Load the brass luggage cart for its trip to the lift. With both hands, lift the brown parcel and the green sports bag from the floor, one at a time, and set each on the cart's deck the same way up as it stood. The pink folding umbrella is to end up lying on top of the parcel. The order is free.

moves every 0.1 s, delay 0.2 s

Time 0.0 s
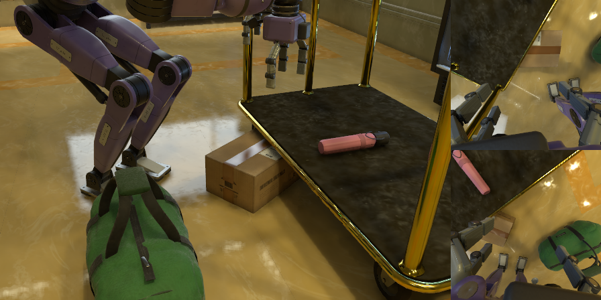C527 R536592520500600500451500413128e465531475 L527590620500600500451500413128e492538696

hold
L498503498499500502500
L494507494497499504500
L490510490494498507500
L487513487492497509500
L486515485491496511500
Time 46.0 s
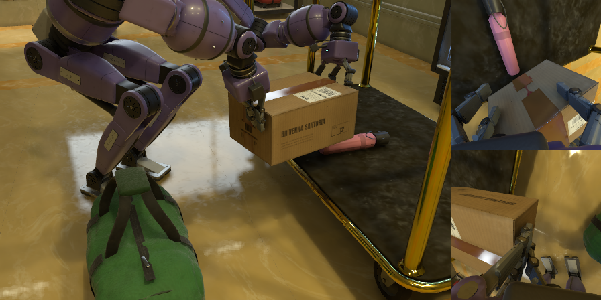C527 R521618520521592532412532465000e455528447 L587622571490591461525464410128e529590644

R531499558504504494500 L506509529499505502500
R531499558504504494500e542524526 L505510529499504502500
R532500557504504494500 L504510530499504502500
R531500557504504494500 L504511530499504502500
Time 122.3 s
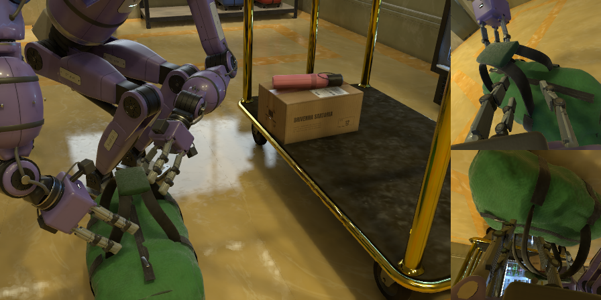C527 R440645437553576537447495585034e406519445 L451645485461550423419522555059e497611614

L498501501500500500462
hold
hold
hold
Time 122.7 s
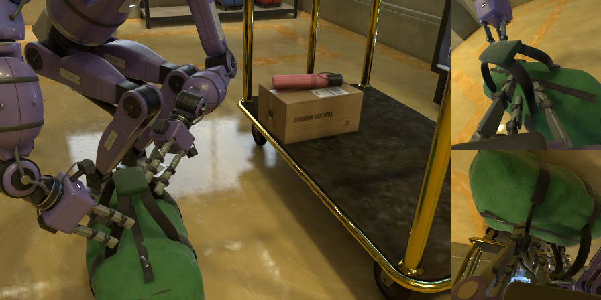C527 R440645437554576537447496585013e406519445 L451645484462550422418520554029e497611614

hold
hold
hold
R502497496 L498498503
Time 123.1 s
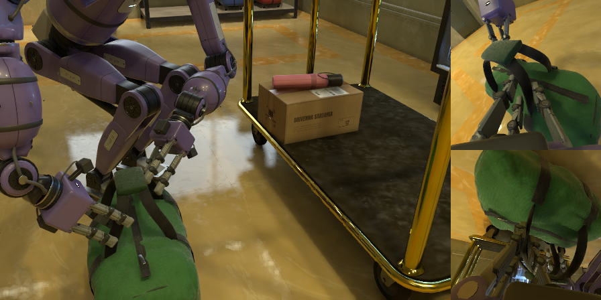C527 R440645438555575536446499584011e406519445 L452645484461550422417518553026e496611614

R502493496 L498495502
R502488496 L497489502
R501484496 L497485503
R500484496 L497485503
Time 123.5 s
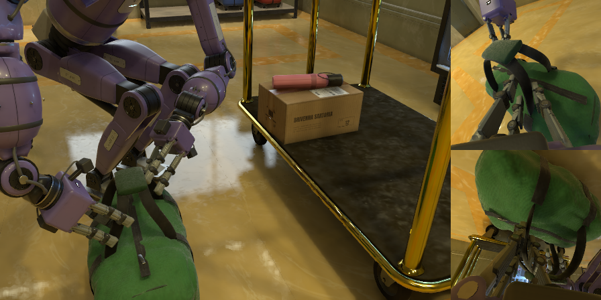C527 R440644438555575536446499584011e405518445 L452644484462549422416517552025e496612615

R501486496 L498488502
L498491502
R501492496
hold
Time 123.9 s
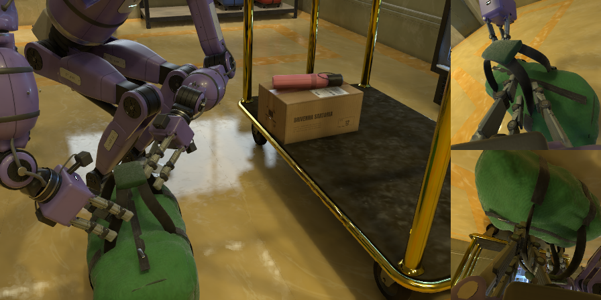C527 R440640438555576536446499584012e403515446 L452640484462550422416517552025e496612615

hold
R503485496 L500486503
R506475496 L503475503
R512464496 L508465502
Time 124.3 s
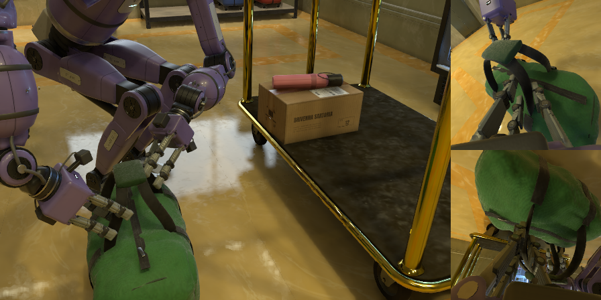C527 R440639438554576536446498584012e402513446 L452639485462550422416517552025e496611615

R517458496 L514461503
R523455496 L519457503
R526455497 L522456503
R528455497 L524457504
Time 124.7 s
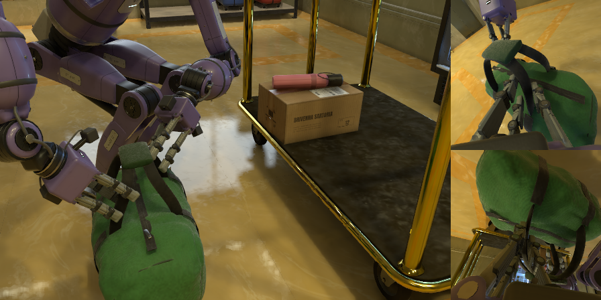C527 R447624438554576536446498584011e394503451 L459624485461550423416516552024e502609613

R528456498 L526458504
R530457498 L527459504
R531458498 L527460505
R531458499 L528460506
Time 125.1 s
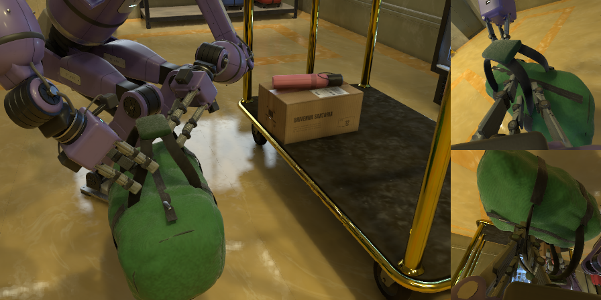C527 R459608439554576536446498584012e389495455 L471608486461550423417516553024e514604611

R532458500 L529460506
R533459500 L531461506
R534460500 L531462507
R534461501 L531463507
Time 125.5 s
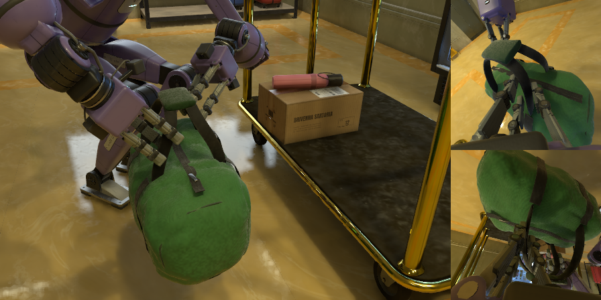C527 R473593441553577536446498584012e388490457 L484592487461550423417516553024e526596610

R535462502 L532464508
R536463503 L534465509e523478505
R537464504 L535465509
R538465504 L535467510
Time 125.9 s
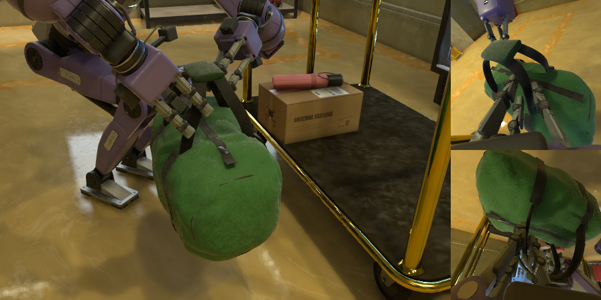C527 R488579443553577536446497584012e391490456 L499579490461551423417517554025e537587611

R538466505 L536468511
R539468507 L537470512
R540470508 L539472513
R541473510 L539475515
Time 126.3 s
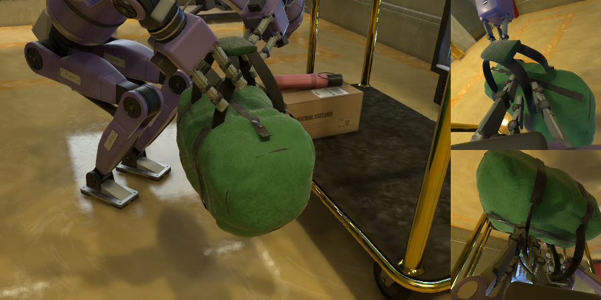C527 R504568447552577536446498584012e396493453 L515568494461551423417517554025e545578614

R542476512 L540478517
R543480513 L541482518
R543482515 L542485519
R543486517e535523490 L541489521
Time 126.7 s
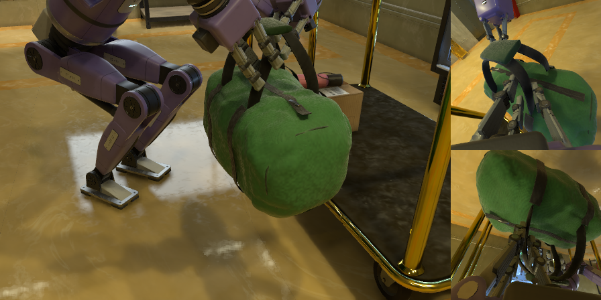C527 R522561453552578535447498584012e407504447 L533561500460551424418517554025e550571620

R543489518e537519493 L541492523
R541489519 L541496524
R540493519 L540499524
R539497520 L539503525
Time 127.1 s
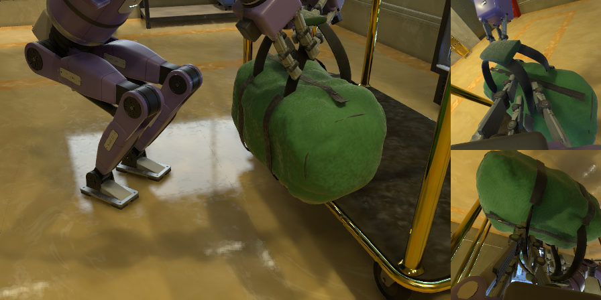C527 R540560462552578535447498585012e423513443 L551560509460551423418518554025e551568627

R538501521 L538506526498502496500
R537504522 L537508527
R537505522505502499500 L536511527
R535508522 L535513527
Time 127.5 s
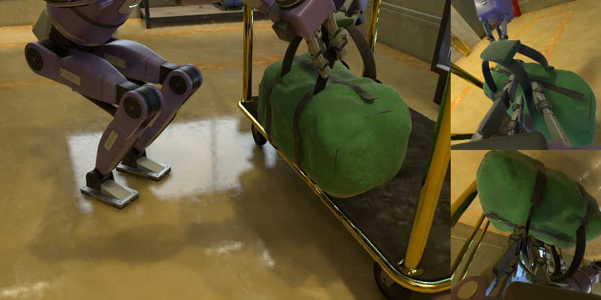C527 R557564472553578535446499584012e440521444 L568564519460550424418518555025e551567632

R534509521 L534515526
R533510522 L534516527
R533512522e533513512 L533517527
R532513521e534513514 L532518527
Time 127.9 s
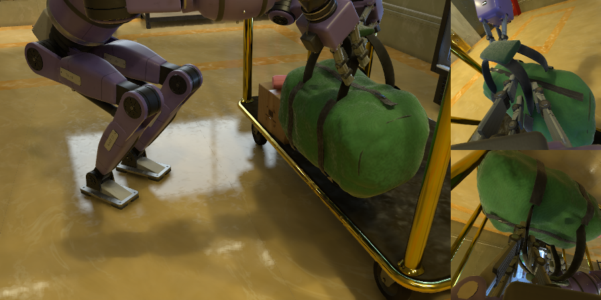C527 R572573483553577534447499585012e455528448 L583573530459550424418518555024e551566634

R531513521e532513515 L531518526
R529515520e530514516 L529520525
R526516518e526514516 L527521523
R519516512e521514514 L519522517
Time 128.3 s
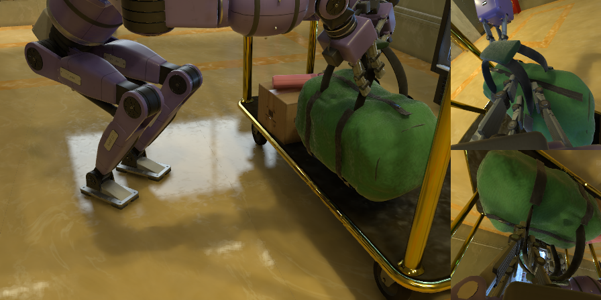C527 R585584494554577535446499584012e469534454 L597584541459550424418517555024e552565634

R512515505e513512510 L512520511
R505511500e508509506 L505516506
R503509499504503502540e504506504 L502510504498501495539
R500503498504502503540 L500505503498502495500
